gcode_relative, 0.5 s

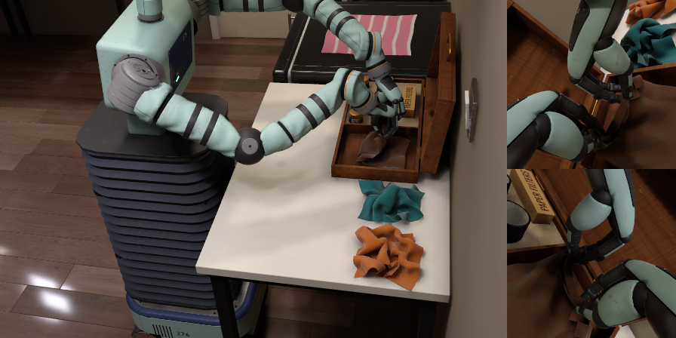R 641 -24 94, 0 0 -100, 94 35 0, 0, tips 17 37 103, 19 49 106, 3 43 104. L 655 42 104, -1 0 -100, -79 61 1, 0, tips 9 -41 100, 19 -46 104, 2 -49 106. Base. Camera 699 -1387 1087, -23 75 -62, 97 22 -10

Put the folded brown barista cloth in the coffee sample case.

T1 G91 G1 X20.5 Y-1.2 Z-27.0 A-0.2 B0.1 C-1.4 S0.6
T1 M100 (thumb) 0.6 1.0 -0.6
T2 G91 G1 X26.2 Y-2.4 Z-30.7
